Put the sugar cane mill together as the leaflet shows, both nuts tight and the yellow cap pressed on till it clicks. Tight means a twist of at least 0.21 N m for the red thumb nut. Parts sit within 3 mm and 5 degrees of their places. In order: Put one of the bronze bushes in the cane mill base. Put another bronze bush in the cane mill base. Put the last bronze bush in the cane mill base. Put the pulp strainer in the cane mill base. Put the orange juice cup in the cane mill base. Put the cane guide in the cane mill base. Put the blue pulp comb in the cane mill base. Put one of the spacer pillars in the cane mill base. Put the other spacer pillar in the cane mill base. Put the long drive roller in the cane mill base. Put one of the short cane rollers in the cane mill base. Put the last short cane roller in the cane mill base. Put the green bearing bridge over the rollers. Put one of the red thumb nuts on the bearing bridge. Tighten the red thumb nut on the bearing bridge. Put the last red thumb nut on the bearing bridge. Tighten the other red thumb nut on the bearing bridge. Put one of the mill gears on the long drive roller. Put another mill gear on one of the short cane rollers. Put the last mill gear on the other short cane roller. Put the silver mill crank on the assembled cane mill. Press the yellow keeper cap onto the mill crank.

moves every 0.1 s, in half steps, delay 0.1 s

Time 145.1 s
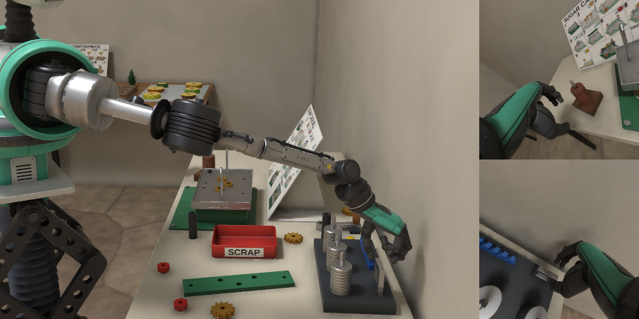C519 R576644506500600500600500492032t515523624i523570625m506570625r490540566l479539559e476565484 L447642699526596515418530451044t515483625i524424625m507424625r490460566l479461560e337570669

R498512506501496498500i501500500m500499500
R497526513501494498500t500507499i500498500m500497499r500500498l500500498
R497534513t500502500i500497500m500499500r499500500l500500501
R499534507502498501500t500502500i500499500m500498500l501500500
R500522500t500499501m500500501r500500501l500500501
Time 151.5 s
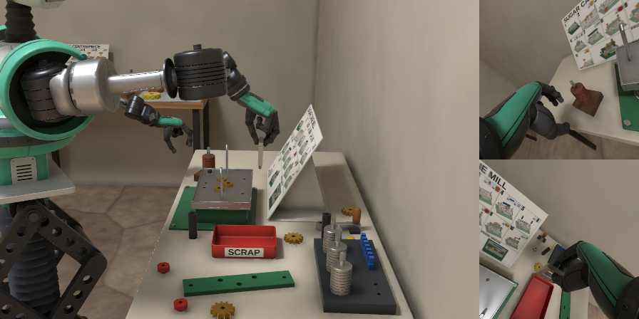C519 R511602587500600501600500497007t515536624i523558625m506558625r490543556l478542551e480543502 L447641699526596515418530451044t515483625i524424625m507424625r490460566l479461560e337570669

R421498590e487498598
R422498592e480496597
R422498592
R422496592500498500500
R422500589
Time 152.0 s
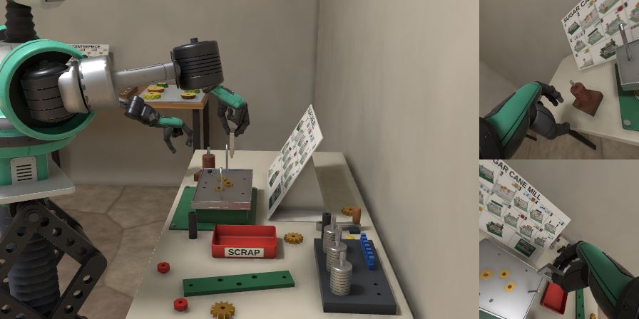C519 R492603610500600501600500497007t515536624i523558625m506558625r490543556l478542551e476543526 L447641699526596515418530451044t515483625i524424625m507424625r490460566l479461560e337570669

R425504586
R431512581e451510582
R446534562e456518570
R462558544e468544549
R482588522e484576523
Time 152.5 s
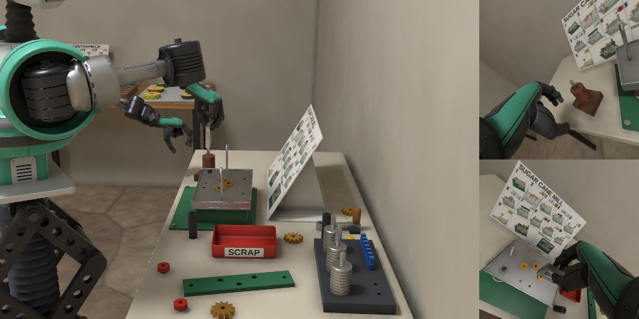C519 R475606631500600500600500497007t515536624i523558625m506558625r490543556l478542551e466546548 L447642699526596515418530451044t515483625i524424625m507424625r490460566l479461560e337570669

R494602508e490598510
R501596498e491594498
R501576498e489580494
R501548498t500515494
R498528499
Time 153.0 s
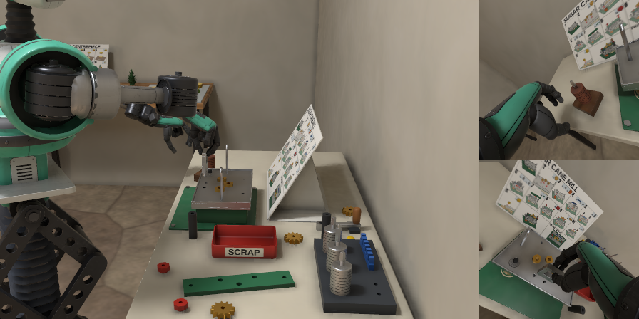C519 R472628634499600500600501497007t515536624i523558625m506558625r490543556l478542551e462566551 L447641699526596515418530451044t515483625i524424625m507424625r490460566l479461560e337570669

hold
hold
R501498498
hold
hold
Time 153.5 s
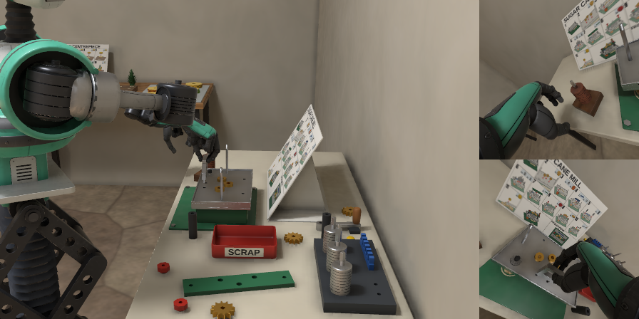C519 R472631634500600501600500498007t515536624i523558625m506558625r490543556l478542551e461569551 L447642699526596515418530451044t515483625i524424625m507424625r490460566l479461560e337570669

hold
hold
R501502498505500507500
R501508498511500512500
R503512497513500516500
R500512497513498513500
